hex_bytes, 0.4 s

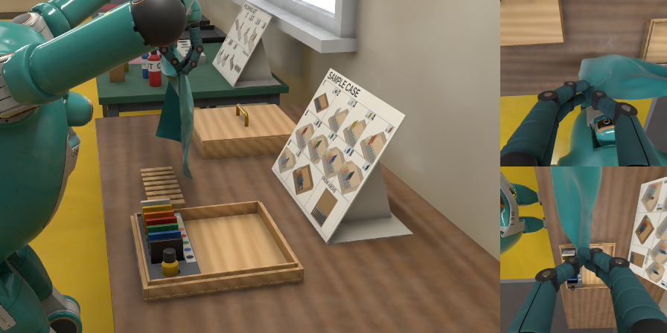R -145 310 1374, 0 100 1, 97 0 24, 0, tips 0 -4 146, 12 -1 145, -12 8 148. L -193 299 1578, 0 100 -1, 14 -1 -99, 0, tips 0 9 145, 12 -1 146, -12 -4 147. Base. Camera 638, 0 36 93, 100 0 0

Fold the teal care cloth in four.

7D887ABBB800800800FF980080080080080080080080080086F7D5BC6800800800FFF800800800800800800800800800800800800
